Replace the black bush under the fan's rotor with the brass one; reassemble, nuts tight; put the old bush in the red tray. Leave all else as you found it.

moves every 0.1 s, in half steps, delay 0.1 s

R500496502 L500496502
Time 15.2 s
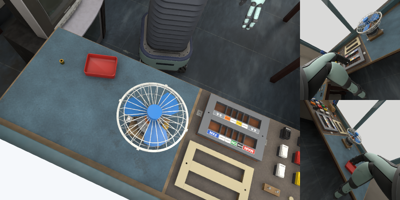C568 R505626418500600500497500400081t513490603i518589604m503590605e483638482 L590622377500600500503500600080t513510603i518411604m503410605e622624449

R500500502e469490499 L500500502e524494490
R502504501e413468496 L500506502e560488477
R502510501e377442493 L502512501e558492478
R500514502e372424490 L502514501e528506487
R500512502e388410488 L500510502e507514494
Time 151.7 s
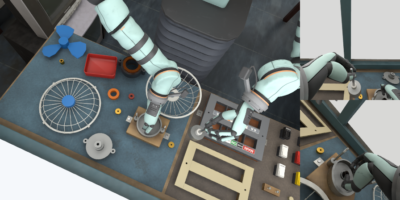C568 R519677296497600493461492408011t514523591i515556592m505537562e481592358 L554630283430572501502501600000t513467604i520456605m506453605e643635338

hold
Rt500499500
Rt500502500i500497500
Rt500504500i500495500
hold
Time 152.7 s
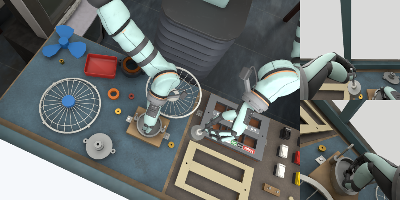C568 R519679296497600493461492408007t514525591i515551592m505537562e481594359 L554630283430572501502501600000t513467604i520456605m506453605e643635338

Rt501506498i501495497
Rm500500497
Ri501496498m500500497
R500500503t500502500i500497499
R500506503m500500497
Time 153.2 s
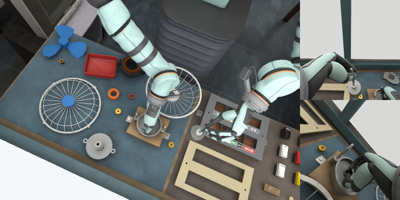C568 R519679296497600493461492408005t515526590i515550592m505537558e481594359 L554630283430572501502501600000t513467604i520456605m506453605e643635338

Rt500502499
Rt501503499i501496498
Ri501495498m500501498
Rt501504499
Rt500507498i501492496
Rt502514494i503486492
Rt503521489i505480486
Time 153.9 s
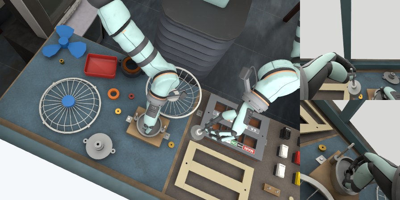C568 R519680296497600493461492408006t514526590i515550592m505538554e481594359 L554630283430572501502501600000t513467604i520456605m506453605e643635338

Rt503521488m500500499
R500500503i505479485
R500496503t503521488
R500492503m500500499
R500488503
R500484503t502518489i504482487
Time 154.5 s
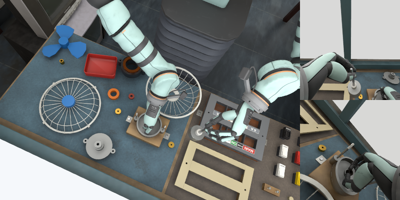C568 R519679296497600493461492408005t514526590i515550592m505538553e481594359 L554630283430572501502501600000t513467604i520456605m506453605e643635338

R500480503t502518489
R501478504t502520487i504481486
R501480504t503522485i505480484
R500486503t502519488i504483487
R498492501t501514492i502486491m500501499
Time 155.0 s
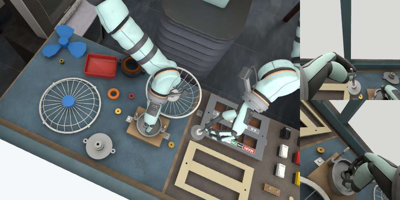C568 R519676296497600493461492408005t515526591i515550592m505538553e480592359 L554630283430572501502501600000t513467604i520456605m506453605e643635338

Rt500511494i502490493
hold
hold
hold
hold
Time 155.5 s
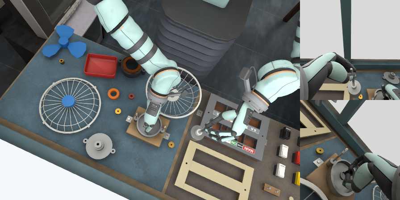C568 R519675296497600493461492408006t514526591i515550592m505539552e479591359 L554630283430572501502501600000t513467604i520456605m506453605e643635338

R500478503t502508496i502491495m500499501
R500454503t502507497i502493496e492466496
R500434503t501506498i501494497e488450494
R496424508500502500500t501505498
R477438533502506499500t500506498
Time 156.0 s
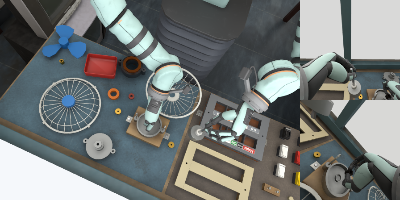C568 R519667296497600492461492408005t515526591i516550592m505538553e478585358 L554630283430572501502501600000t513467604i520456605m506453605e643635338

R455460558503512498500t500507497i501493497
R441480576503516498500i501493496
R436492583504516499500t501508496e444480542
R435504585506514498500i501492495e446488548
R435512585504512499500t501509496e445496553
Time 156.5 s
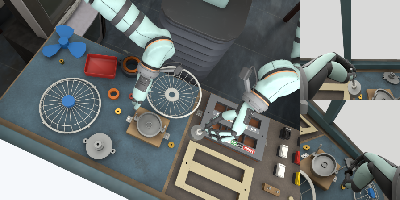C568 R507657311498600495452494413006t514526591i515550592m505538553e464576366 L554630283430572501502501600000t513467604i520456605m506453605e643635338

R435520585504510499500i502492496e448502555
R436526583503510498500e451506559
R437524581502510499500t501508496e454508564
R437524581503508500500e458506566
R437526581503508500500e462504568
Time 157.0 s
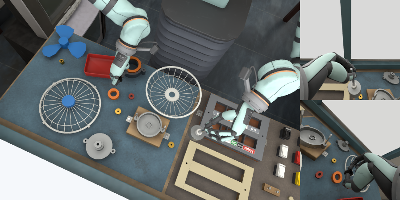C568 R490663334499600497443497418005t514526591i516550592m505538553e449577383 L554630283430572501502501600000t513467604i520456605m506453605e643635338

R440526581503510498500t501507497i500493496e466504570
R443524576502508499500t501508497i500492496e471500567
R448526568503508500500
R466528546t501508496
R483528521t501507497i501494497
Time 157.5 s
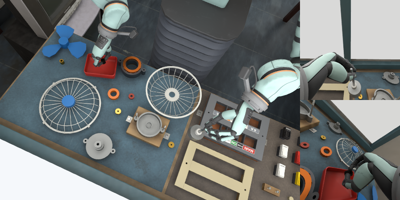C568 R473671354500600500437500422005t514526591i515550592m505538553e441577401 L554630283430572501502501600000t513467604i520456605m506453605e643635338

R496516508t501506497
Rt501504498i501497498
R501498502m500500501
hold
R501500502
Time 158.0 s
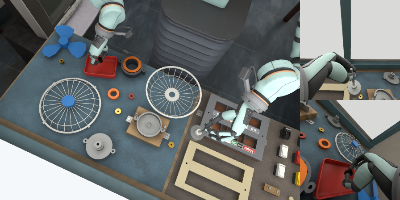C568 R471675357500600500437500423006t515526590i515550592m505538553e440580403 L554630283430572501502501600000t513467604i520456605m506453605e643635338

R501512502
R500528500
R499538498e503538505
R497540500e505540504
R500534503t500504498i501495498m500500501
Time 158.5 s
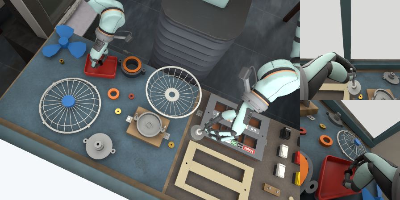C568 R470681357500600500437500423006t515526590i516550592m505538554e441585403 L554630283430572501502501600000t513467604i520456605m506453605e643635338

R501524502i500496498
R501510502t500501500i500499500m500500499
Rt500499500i500501500m500500499
Ri500502500
Rt500498500i500503500
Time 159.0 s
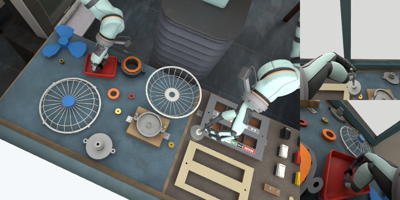C568 R470687357500600500437500423006t515525590i515550592m505538553e442590403 L554630283430572501502501600000t513467604i520456605m506453605e643635338

Rt500497500i500503500
Rt499495500i499506500m500500502
Rt499497500m500499505
Rt500499500m500500505
Rm500500505
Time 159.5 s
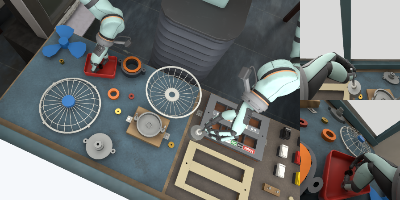C568 R470687357500600500437500423013t514521590i515556592m505537555e442590403 L554630283430572501502501600000t513467604i520456605m506453605e643635338

Rm500500504
Rm500499504
hold
hold
R501482502
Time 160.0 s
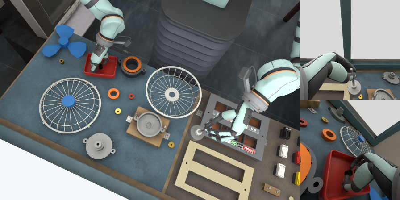C568 R470687357500600500437500423013t515521590i514558592m505536562e442590403 L554630283430572501502501600000t513467604i520456605m506453605e643635338

R501464502
R501444502
R492432503e488446518
R462442505500492500500e487438534
R432460508499486498500e485436555
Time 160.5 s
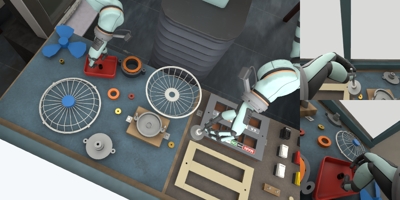C568 R470678357500600500437500423013t515521590i514558592m505536562e440582406 L554630283430572501502501600000t513467604i520456605m506453605e643635338

R413478512499482498500e490448556
R403490511500478500500
R403496511500478500500
R406500512500480500500
R419514510500484500500
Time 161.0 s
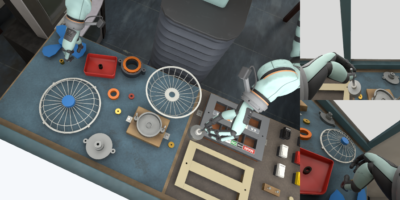C568 R446671359500600500451500413013t515521590i514558592m505536562e437569420 L554630283430572501502501600000t513467604i520456605m506453605e643635338

R435530509500486500500
R465534505
R491532504
R501518502
hold
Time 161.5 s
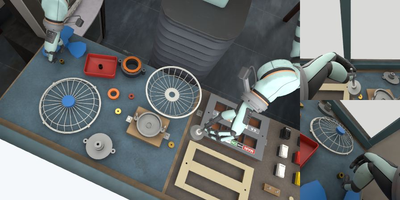C568 R432679361501600500461501408013t515521590i514558592m505536562e437573423 L554630283430572501502501600000t513467604i520456605m506453605e643635338

hold
hold
hold
hold
R501514502491498504500
R501530502483498507500e501548516
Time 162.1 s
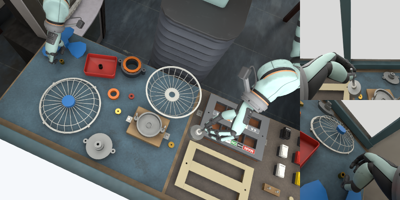C568 R432680361500600500460500408013t515521590i514558592m505536562e437574422 L554630283430572501502501600000t513467604i520456605m506453605e643635338

R501532504489500505500
R501526502
R501514502498500501500
hold
R503496500
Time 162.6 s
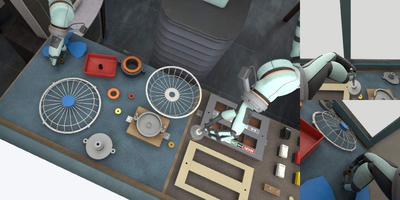C568 R431688361497600493461492408013t515521590i514558592m505536562e437583424 L554630283430572501502501600000t513467604i520456605m506453605e643635338

Rt500503500i500497500
Rt500505500i500495500
Ri501495500
Ri501495500
Ri501494500
